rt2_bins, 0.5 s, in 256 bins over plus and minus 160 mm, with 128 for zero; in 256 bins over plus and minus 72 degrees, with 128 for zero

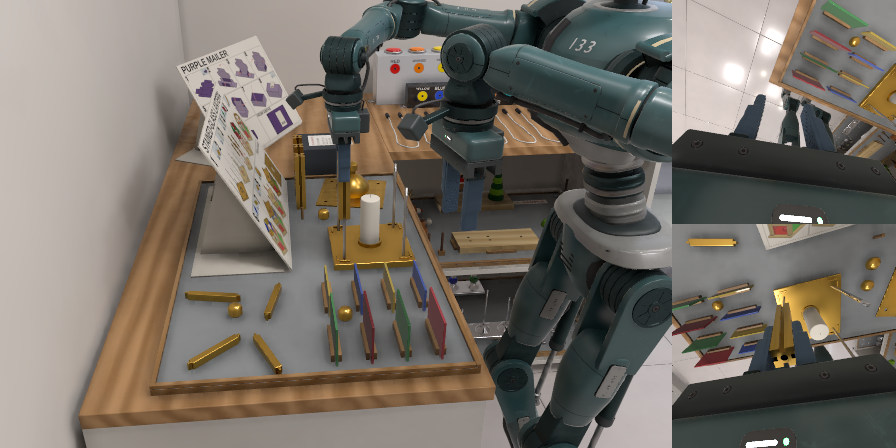R 503 -2 211, 0 0 -100, 0 -100 0, 22. L 381 324 284, 0 0 -100, 18 -98 0, 47. Base. Camera 613 1070 665, -8 -88 -46, -100 9 -1

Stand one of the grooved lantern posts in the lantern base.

0 128 128 66 127 128 128 254 128 128 128 128 128 128 146 128 128 128
